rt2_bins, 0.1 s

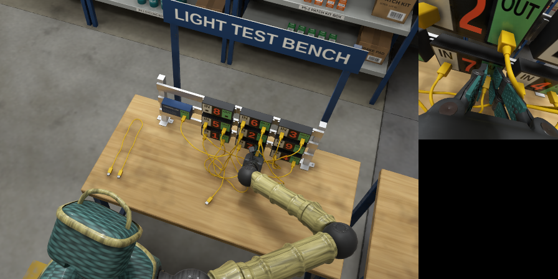R 826 -421 933, 83 -19 -53, -22 -98 0, 15. Base. Camera -191 -265 2591, 54 4 -84, 11 -99 3

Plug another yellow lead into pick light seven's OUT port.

0 124 129 128 128 129 128 237 128 128 128
